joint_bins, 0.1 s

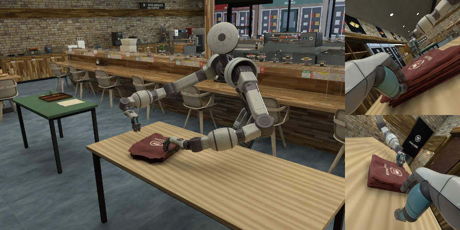R joints 89 19 -59 45 112 -83 -90, 846 -56 107, -8 30 -95, -23 92 31, 60, tips 22 17 153, 30 98 154, 6 98 154. L joints 29 58 -21 97 138 -28 -88, 678 333 65, 43 -46 -77, -54 55 -63, 1, tips 23 -49 151, 30 -70 153, 6 -71 153. Torso joints 450. Base. Camera 1092 2137 909, -23 -92 -30, -97 25 -4

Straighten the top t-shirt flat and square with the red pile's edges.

128 128 128 128 128 128 128 130 128 128 128 128 128 128 128 128 128 133 132 121 129 124 131 135 0 128 129 128 128 127 129 128 127 128 128 128 128 128
